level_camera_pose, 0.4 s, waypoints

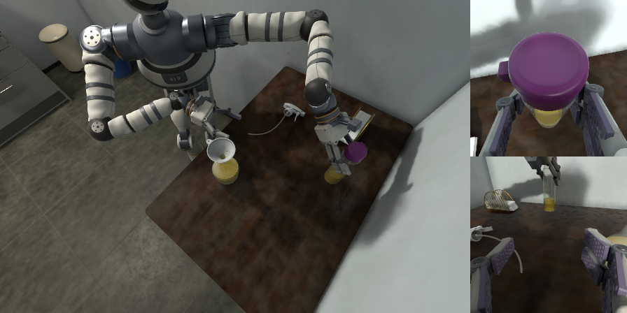R -48 641 450, 89 18 -43, -43 0 -90, 90. L 302 589 274, 47 64 -60, -79 0 -62, 51. Camera 737, -5 89 46, 100 6 0
R488660362589518457457500410090 L575647319547564440421500438051

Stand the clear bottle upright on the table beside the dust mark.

L576651318547564440421500438041
